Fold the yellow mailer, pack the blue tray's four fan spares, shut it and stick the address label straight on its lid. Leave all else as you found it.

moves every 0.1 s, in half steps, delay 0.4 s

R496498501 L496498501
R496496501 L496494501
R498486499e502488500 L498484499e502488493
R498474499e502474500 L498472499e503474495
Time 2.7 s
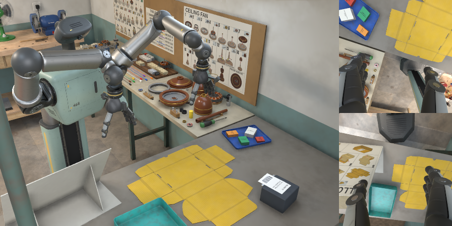C529 R447689554500600500565500576126t500425645i523574647m500574647r477574647e381604517 L540689624500600500436501424126t500576645i523426647m500426647r477426647e490608680

R496462501e502464500 L496462499e503464495
R496452501e500460502 L496452501e500458494
R496446501e499456502 L496446501e498454492
R496454499e500460502 L496452501e500458494
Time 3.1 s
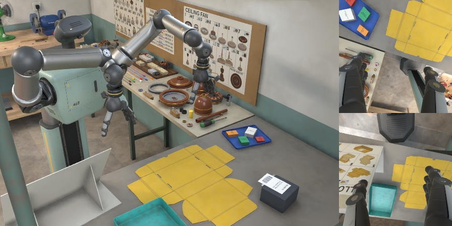C529 R447686554500600500564500576126t500425645i523574647m500574647r477574647e381601518 L540686624500600500436500424126t500576645i523426647m500426647r477426647e490605680

R498460499e502462500 L496458499e500460494
R498460499e504462499 L498458499e502460493
R498458500e504462499 L498458500e503460495
R496460501e504462499 L496460501e503462497
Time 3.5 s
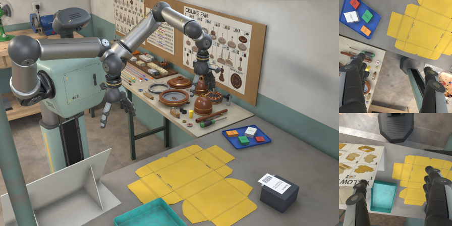C529 R447676554500600500564500577126t500425645i523574647m500574647r477574647e380591518 L540676624500600500436500424126t500576645i523426647m500426647r477426647e489596680

R496462501e502462500 L496460501e503462495
R496460499e502460500 L496458499e502460493
R496458499e502460500 L496456499e500458494
R496458499e502460500 L496458499e503460495
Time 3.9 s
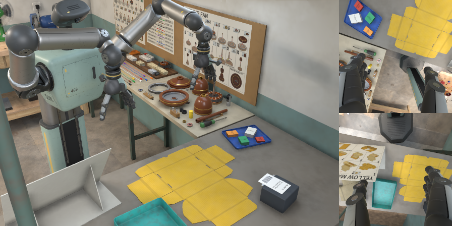C529 R447668554500600500564500576126t500425645i523574647m500574647r477574647e381585518 L540668624500600500436500424126t500576645i523426647m500426647r477426647e489589680

R496458501e502460501 L496458501e503460495
R498458500e502460501 L496458501e503460495
R498460500e504462499 L496458499e502460493
R496464499e503464497 L498462499e505462495
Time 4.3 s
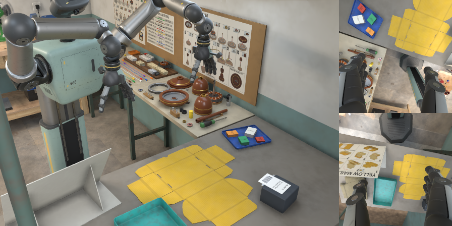C529 R447658554500600500564500576126t500425645i523574647m500574647r477574647e381574518 L540658624500600500436500424126t500576645i523426647m500426647r477426647e489578680

R496476499e505470497 L498474499e507470496
R496488499e505484497 L496488501
L496496501
hold
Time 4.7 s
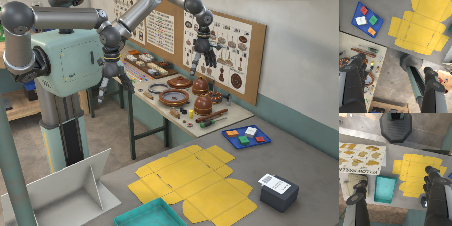C529 R447649554500600500564500576126t500425645i523574647m500574647r477574647e381565518 L540649624500600500436500424126t500576645i523426647m500426647r477426647e489569680

hold
hold
hold
B500504501
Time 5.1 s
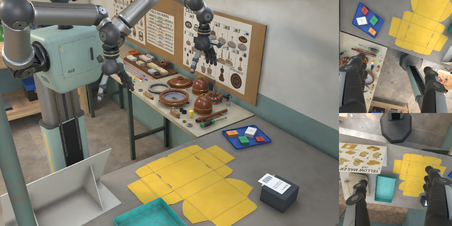C529 R447648554500600500565500576126t500425645i523574647m500574647r477574647e381563517 L540648624500600500436500424126t500576645i523426647m500426647r477426647e490567680

B501513502
B502525503
B502536505
B502544506
B503550507
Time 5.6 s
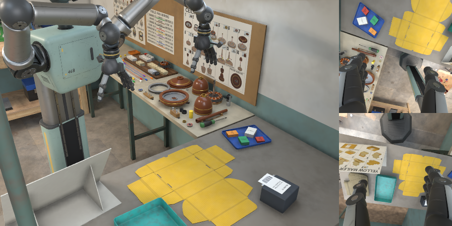C529 R448648555500600501564499577126t500425645i523574647m500574647r477574647e383563519 L541648625500600501436501423126t500576645i523426647m500426647r477426647e491567682

B503554507
R496498499 B503557508
B503557508
B503555508
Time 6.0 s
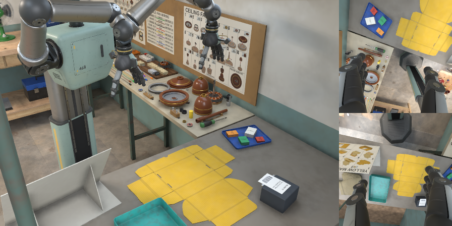C529 R460648568500600501563500578126t500425645i523574647m500574647r477574647e393563528 L552648639500600501437501422126t500576645i523426647m500426647r477426647e500567693

B503551507
B503544506
B502535505
B501526504
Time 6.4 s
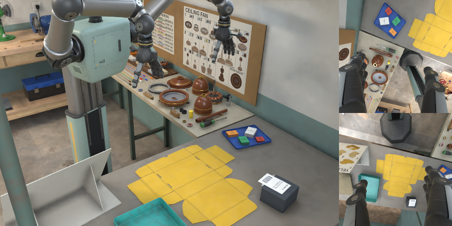C529 R481648591500600500561500579126t500425645i523574647m500574647r477574647e417563551 L571648665500600500439500421126t500576645i523426647m500426647r477426647e518567719

B501514502
hold
hold
hold
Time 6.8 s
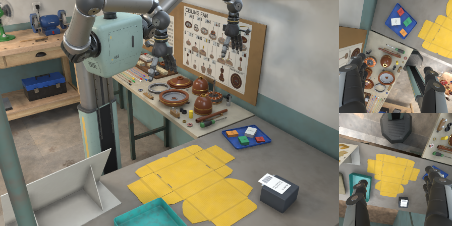C529 R493648605500600500560500580126t500425645i523574647m500574647r477574647e429563563 L582649680500600500440500420126t500576645i523426647m500426647r477426647e528567733

hold
hold
hold
hold
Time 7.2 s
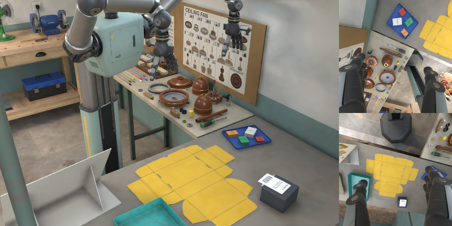C529 R493648604500600501560500580126t500425645i523574647m500574647r477574647e430563564 L581648680500600501440501420126t500576645i523426647m500426647r477426647e529566734

hold
hold
L496498499
L499498504500498500500
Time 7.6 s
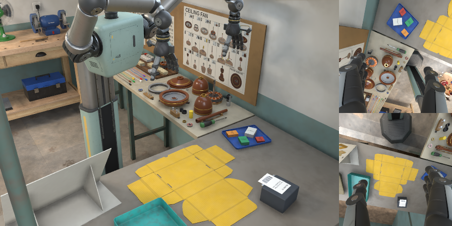C529 R494648606500600500560500580126t500425645i523574647m500574647r477574647e430563565 L583648681500600500440500420126t500576645i523426647m500426647r477426647e529567734

L503496512498496499500
L507496519496492499500
L511494528494488500500
L513494534493486498500
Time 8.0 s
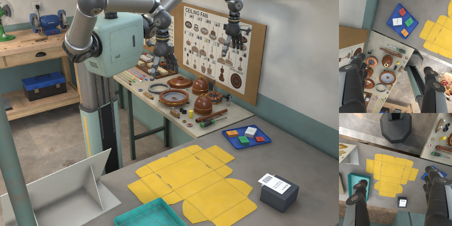C529 R493648605500600500560500580126t500425645i523574647m500574647r477574647e430563564 L582648681500600501441500419126t500576645i523426647m500426647r477426647e529567734

L514496540491484496500e492508533
L518498547489480499500e490510540
L520500555487476499500e491518546
L521504559485474500500e491526552
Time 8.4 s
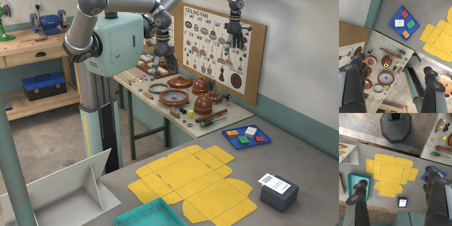C529 R494648605500600500560500580126t500425645i523574647m500574647r477574647e430563564 L585648687501600496448497415126t500576645i523426647m500426647r477426647e528569740

L520512561484472500500e490534556
L518518563482470501500e490540558
L514528563482470503500e490546558
L512538557481470505500e492556558
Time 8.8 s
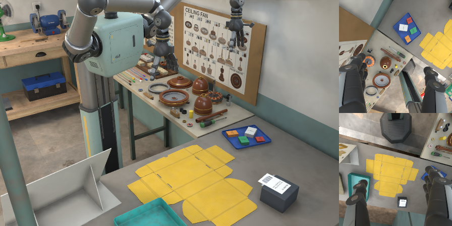C529 R493648605500600500560500580126t500425645i523574647m500574647r477574647e430563564 L590648698503599487463489408126t500576645i523426647m500426647r477426647e525573751

L510548549477470508500e493566555
L508558539476470510500e494572551
L504568526476472510500e497578544
L500578508476474512500
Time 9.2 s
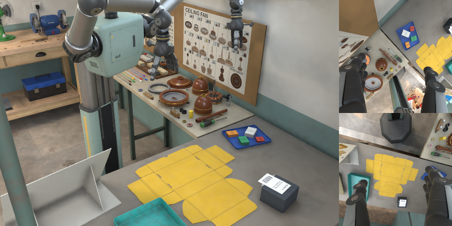C529 R494648605500600500560500580126t500425645i523574647m500574647r477574647e430563564 L594655711506596473485474405126t500576645i523426647m500426647r477426647e522583765

L496586493475474517500
L498596476469478524500
L499600455468482527500e523602494
R505500505 L492600430468486529500e525610485
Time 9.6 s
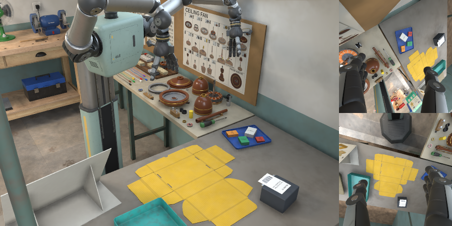C529 R493648605500600501560500580126t500425645i523574647m500574647r477574647e430563564 L596669716507591459506458409126t500576645i523426647m500426647r477426647e521601775

L483586401471492526500e532608471
L474572373477496522500e540600455
L467562356482502519500e542588438
L461562347487506514500e547584424
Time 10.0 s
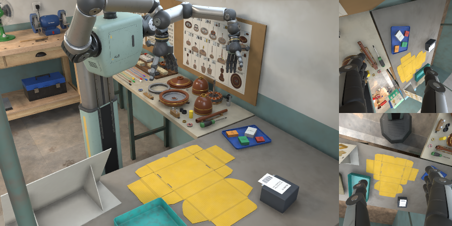C529 R494648606500600500560500580126t500425645i523574647m500574647r477574647e431563565 L595690705501581441527443422126t500576645i523426647m500426647r477426647e525623776

L458568344492512508500e544576412
L455570348497518503500e544560404
L449564348500522498500e542546396
L443552349502522493500e538534391
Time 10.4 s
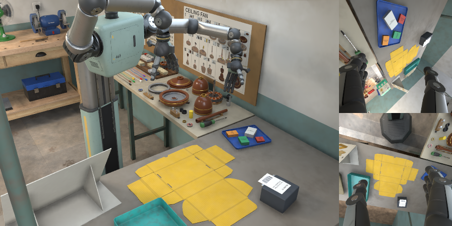C529 R493648605500600500560500580126t500425645i523574647m500574647r477574647e430563564 L589706674489571430535437431126t500576645i523426647m500426647r477426647e534643764

L438542355507524488500e533522386
L433536358508528483500e531508381
L434530370509528479500e527500380
L441526383510528475500e519490382
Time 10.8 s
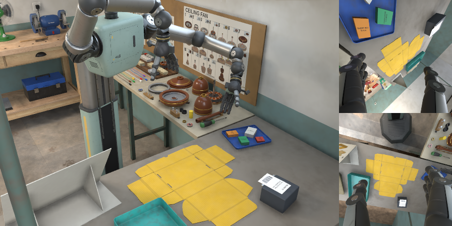C529 R494648605500600500560500580126t500425645i523574647m500574647r477574647e430563565 L579721641478570432524437426126t500576645i523426647m500426647r477426647e543653742

L447524396511530470500e512484384
L454520409512530468500e504476387
L460514417514528465500e499468391
L469506425511528462500e495464400
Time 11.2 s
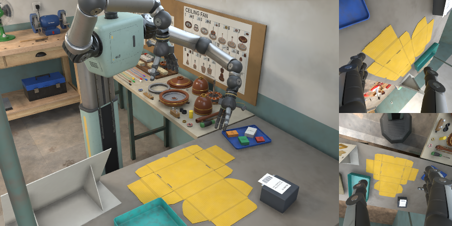C529 R494648605500600500560500580126t500425645i523574647m500574647r477574647e430562565 L566729612474578443497441420126t500576645i523426647m500426647r477426647e549654716

L476502432511526462500e488462406
L487496439511524462500e483462409
L495490448509524463500e481460418
L501486454507522463500e480462429
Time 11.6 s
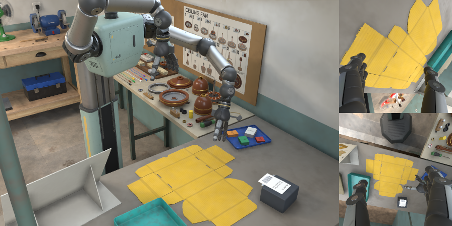C529 R494648605500600500560500580126t500425645i523574647m500574647r477574647e430562565 L558733593484588456465453419126t500576645i523426647m500426647r477426647e549647694

L506480457508520465500e475462436
L509478463506516467500e476464438
L510476466504514468500e477466444
L512478472505514472500e476472455
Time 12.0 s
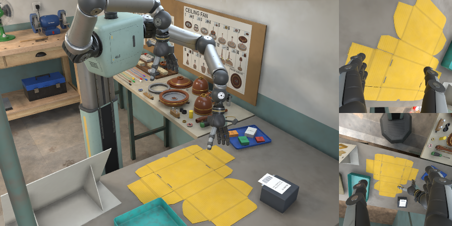C529 R494648605500600500560500580126t500425645i523574647m500574647r477574647e430562565 L558731581503593464440473425126t500576645i523426647m500426647r477426647e546638677

L510476475504512476500e477478458
L509478479503510479500e479482468
L508480483502508483500e483486473
L507484488501504487500
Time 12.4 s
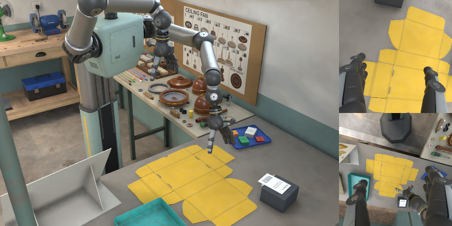C529 R493648605500600500560500580126t500425645i523574647m500574647r477574647e430563565 L561726573520592467427492432126t500576645i523426647m500426647r477426647e541631666

L502492493502502491500
L501492498501502496500
hold
hold
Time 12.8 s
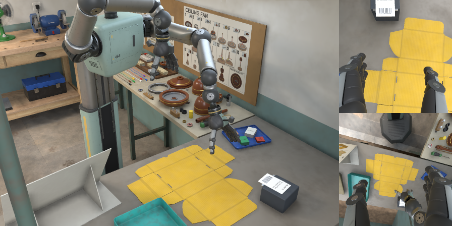C529 R493648605500600500560500580126t500425645i523574647m500574647r477574647e430562565 L564723568530590467422503437126t500576645i523426647m500426647r477426647e538627660

hold
hold
L497496505
hold
hold
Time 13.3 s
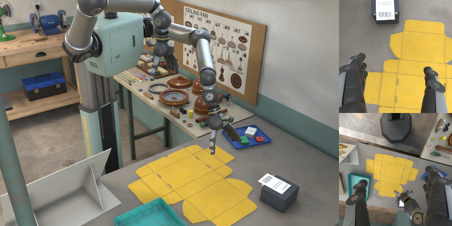C529 R493648605500600500560500580126t500425645i523574647m500574647r477574647e430562565 L564722568531589467422505438126t500576645i523426647m500426647r477426647e537626660

hold
R508534465495472505500t500502500i500498500m500498500r500498500 L499508502
R518570425492446508500t500506500i500494500m500494500r500494500 L499520502
R525584411490438511500t500509500i500491500m500491500r500491500 L499526502
R523584412488436511500t500511500i500490500m500490500r500490500e541522506 L500524500500500498500
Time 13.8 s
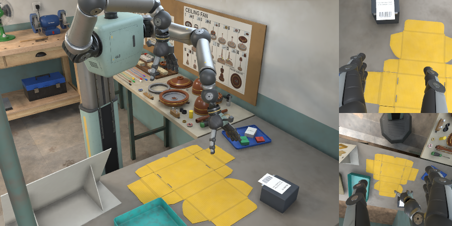C529 R493648605500600500560500580126t500425645i523574647m500574647r477574647e430562565 L564721568531589467422505438126t500576645i523426647m500426647r477426647e538626660

R521582414488436511500t500510500i500489500m500489500r500489500e539524509 L499522502
R520580415488436509500t500508500i500489500m500489500r500489500e541528506 L497520505
R520582415488434509500t500506499i500489499m500489499r500489499e542540495 L497520505
R521580414490436509500t500506499i500489499m500489499r500489499e540558479 L499522502
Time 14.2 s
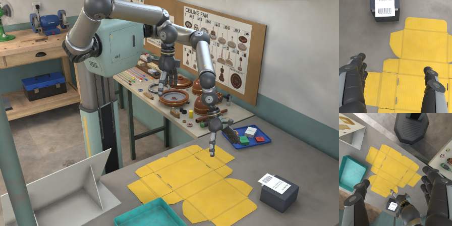C529 R499665587493599492519509598114t500433646i523564647m500564647r477564647e438567564 L564727568532589467422505438126t500576645i523426647m500426647r477426647e537629659

R521584412490436509500t500506500i500489500m500489500r500489500e533572469 L498526500
R521584412488436509500t500507499i500489500m500489500r500489500e528580466 L500524500
R521584412488434509500t500509499i500489500m500489500r500489500e522586464 L498522500
R521582414488434509500t500510500i500488500m500488500r500488500e513586464 L497522503
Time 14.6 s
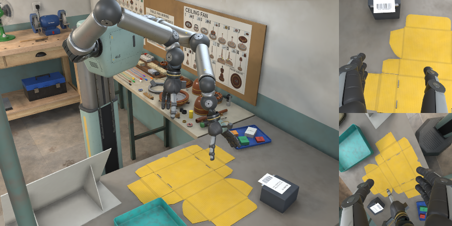C529 R504683567492598481470516594092t500442645i523551646m500551646r477551646e446576563 L564732569532589467422505438126t500576645i523426647m500426647r477426647e536633659

R520580415488436509500t500510500i500495500m500495500r500495500e505592462 L497522503
R520582415488436509500t500510500i500495500m500495500r500495500e499594463 L499522502
R519586419490440509500t500510500e492594467 L499522502
R519592421489442507500t500510500e488608468 L499522502
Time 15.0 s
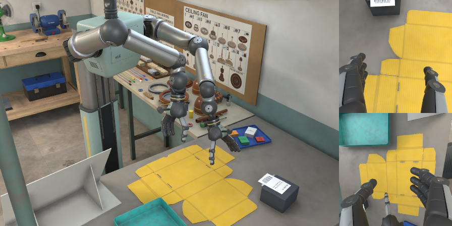C529 R509702547496595470428518567071t500450645i523538646m500538646r477538646e450593555 L564738568532589467422505438126t500576645i523426647m500426647r477426647e535636658

R518596425489444507500t500505500i500497500m500497500r500497500e485610475 L499522502
R516596426491446506500t500501500i500499500m500499500r500499500 L499524502
R518594425491446506500t500502500e493592498 L497524505
R518584433491448506500t500505499i500498500m500498500r500498500e495590503 L499518504
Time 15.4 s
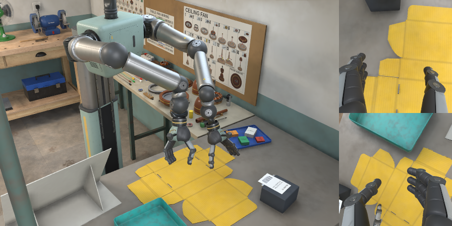C529 R514722528504593464404515526056t500461645i523534646m500534646r477534646e449614547 L564743568532589467422505438126t500576645i523426647m500426647r477426647e533640657

R508554459495468503500t500511498i500495499m500495499r500495499e500560506 L499512504
Rt500501500i500501500m500501500r500501500
Ri500502500m500502500r500502500
R500496506t500496501 L499496504
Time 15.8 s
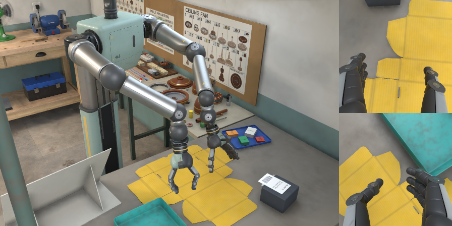C529 R517741513512592462401509490052t500463645i523533646m500533646r477533646e447629546 L564748568532589467422505438126t500576645i523426647m500426647r477426647e532643656

R499500502 L501500504498500500500
R500518502 L500514506495502505500
R502534501 L499530511494504508500
R501538504 L501536510495504505500
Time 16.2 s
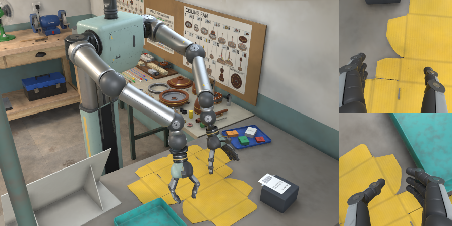C529 R518745510515591461402508480049t500466645i523532646m500533646r477533646e446636546 L564749568532589467422505438126t500576645i523426647m500426647r477426647e531644655

R500532506 L498532507
R497522505 L497522505
R497514503 L497514503
R499506502 L499508504
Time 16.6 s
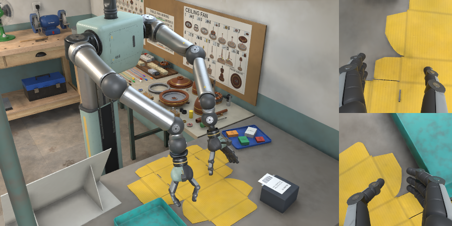C529 R519751510515591462402508481050t500465645i523533646m500533646r477533646e448641548 L564755569528589464420500439126t500576645i523426647m500426647r477426647e532648658

hold
Lr500503501
hold
L500506506
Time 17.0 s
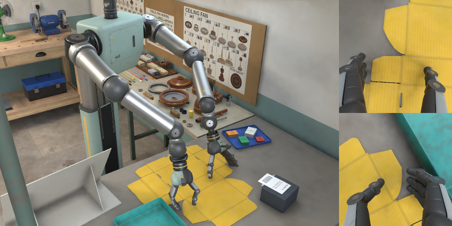C529 R518755510516591461402508480050t500465645i523533646m500533646r477533646e449644550 L564758569528589464420501440126t500576645i523426647m500426647r477424646e530650656

R500500508r500500501 L492504508r500504502
R502500514 L484502510
R501500520 L480500511
R498500525 L479500514r500506503
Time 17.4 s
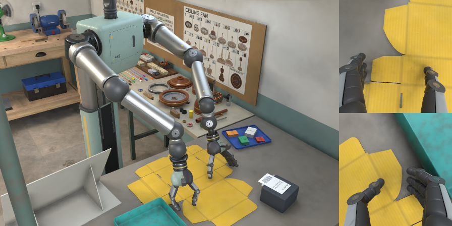C529 R519755510515591462402508480050t500465645i523533646m500533646r477533646e449644550 L564758569529589464420502440126t500576645i523426647m500426647r477424646e529650656

R491500523500498498500 L478500518499498502500r500507503
R487500520500496498500 L475502523499494502500
R483500523500494500500 L471502530499492502500r500507502
R482500527500494500500 L462502538499492502500
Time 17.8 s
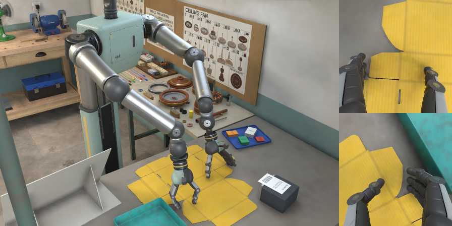C529 R519755513515591461402508480050t500465645i523533646m500533646r477533647e449643550 L561758571529589464420501440126t500576645i523426647m500426647r477423646e532649658

R479500530500492500500 L459502543499490502500r500506502
R477500533500490500500r500502500 L456502544499490502500
R475500531500490498500r500503500 L456504544499490502500
R475500531500490498500 L456504544499488502500
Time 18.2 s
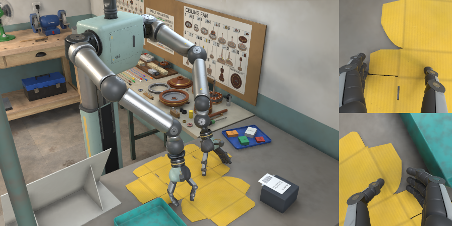C529 R516755517516591462403508477050t500465645i523533646m500533646r477531647e446642548 L556758575530589465422502437126t500576645i523426647m500426647r477426647e534648661

R479500530500492500500 L458504544499490502500
R481500530500492500500 L460504539499490502500
R484500525500492500500 L469504533499492504500
R487500520r500503501 L472504528499494504500
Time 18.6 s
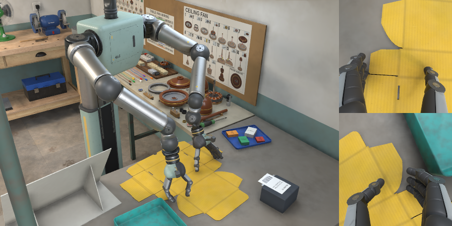C529 R511755524520591463405508469050t500465645i523533646m500533646r477532646e441639543 L546758585533589467428502431126t500576645i523426647m500426647r477427647e539648667

R491500513502498500500 L484504519r500504501
R495500505
R498500500500500500500
hold
